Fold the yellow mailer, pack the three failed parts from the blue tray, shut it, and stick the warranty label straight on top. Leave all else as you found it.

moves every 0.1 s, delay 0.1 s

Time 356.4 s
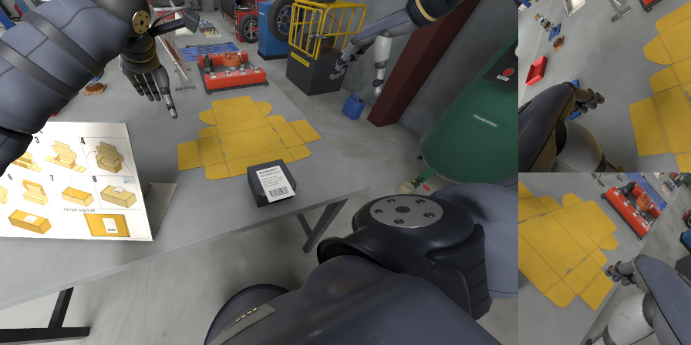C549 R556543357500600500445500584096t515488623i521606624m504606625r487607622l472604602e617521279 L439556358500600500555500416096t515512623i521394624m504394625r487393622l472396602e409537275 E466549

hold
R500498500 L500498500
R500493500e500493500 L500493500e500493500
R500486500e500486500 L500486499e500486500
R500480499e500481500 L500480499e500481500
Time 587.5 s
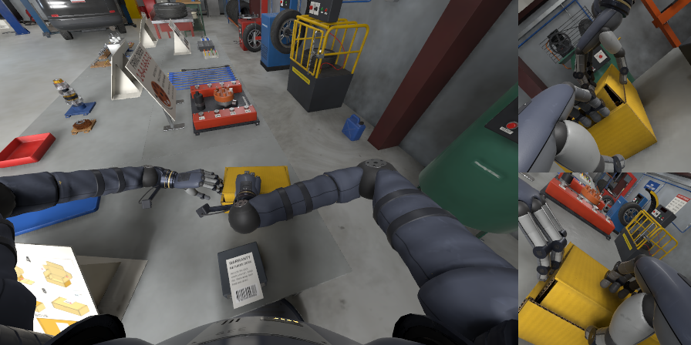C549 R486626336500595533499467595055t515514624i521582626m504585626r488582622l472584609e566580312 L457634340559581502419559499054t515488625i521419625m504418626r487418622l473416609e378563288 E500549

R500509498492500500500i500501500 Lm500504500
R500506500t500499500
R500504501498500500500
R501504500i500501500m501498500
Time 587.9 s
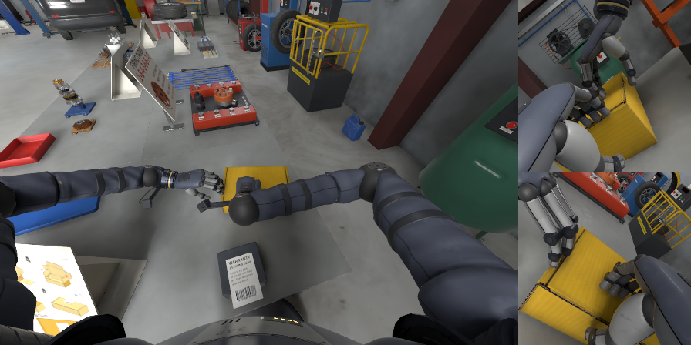C549 R486630334500598521499479598052t515513624i521580625m503580625r488582622l472584609e567581311 L457634340559581502419559499054t515488625i521419625m504419625r487418622l473416609e378563288 E500549

R501503500499500500500
Rm501499500
hold
R500501501
R500499501m500500501 L501504500
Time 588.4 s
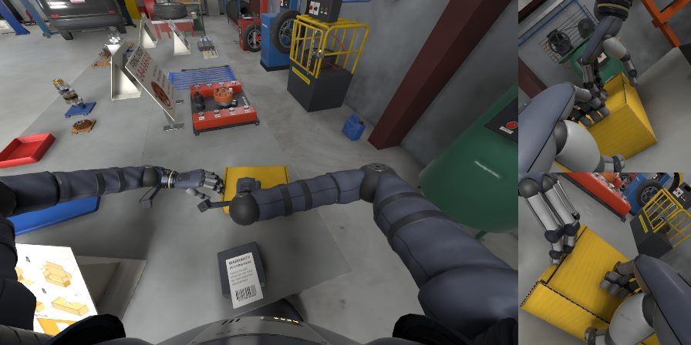C549 R486631334500598519499481598053t515513624i521581625m504580625r488582622l472584609e567582311 L457634340559581502419559499054t515488625i521419625m504419625r487418622l473416609e378563288 E500549

R500488501501499500500 L501495500499500503500
R501476500503499501500t500504500i500496500m500496500r500496500l500496500 L500484501499500504500
R503475498507498501500t500512500i500488500m500488500r500488500l500488500e504487504 L500474503499499505500m500501500
R505481496511497502500i500488500m500488500r500488500e505490502 L498470504499498507500m500497500
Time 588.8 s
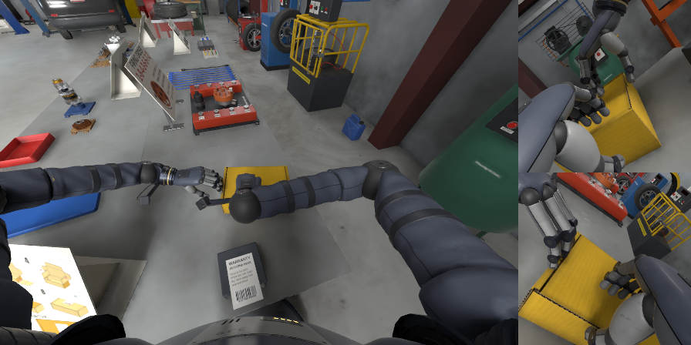C549 R487624333499597522498478597050t515514624i521579625m504578625r488580622l472582609e568580311 L457630339556583501417556498052t515488625i521419625m504422625r487418622l473416609e377560287 E500549

R506487495514496502500t500510500i500495500m500495500r500493500l500490500e508493501 L497468506499497508500
R507491495516496502500t500503500i500496500m500497500r500495499 L497468507498497509500
R507492495517496503500t500499500i500499500 L497467509498496511500e497475494
R507492495517495503500t501506498i500494499m500496499 L497465509498496512500e498478494
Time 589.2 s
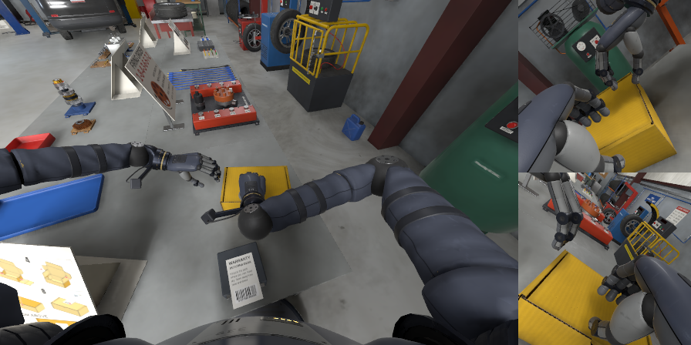C549 R489618332494590543493457590029t515525625i521569626m504569625r488569622l472570609e570577312 L455616342545590502411545493054t515488625i521419625m504419625r487418622l473416609e375549285 E500549

R507492494517495503500t500502500i500498500m500499500r500499500 L497465509498496512500e501477497
R507493494516495503500t500507498i500496499m500498499 L497465509498496512500e503475498
R507493495516495503500t501511497i500494498m500497499 L498465510499496512500e505479501
R508493496517496502500t500498500i500501500m500501500e507505497 L497466510498496513500e507477501
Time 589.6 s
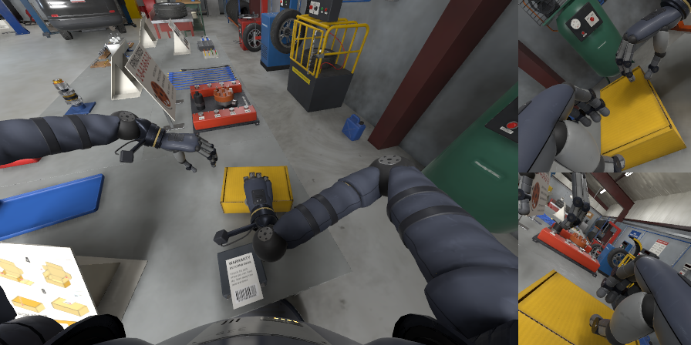C549 R492614330486576563489435575021t515529623i521565625m504566625r488568621l472570609e573576311 L453601347527596502405527487054t515488625i521419625m504419625r487418622l473416609e375539283 E500549

R507492496517496502500t500495502e511512493 L497466510498496513500e510474503
R507493496517495503500e514515491 L497466509498496512500e510477504
R507494495517495503500e515514490 L498466509498496512500e512477504
R507495496515496503500e514513491 L498469509499496512500e515474505
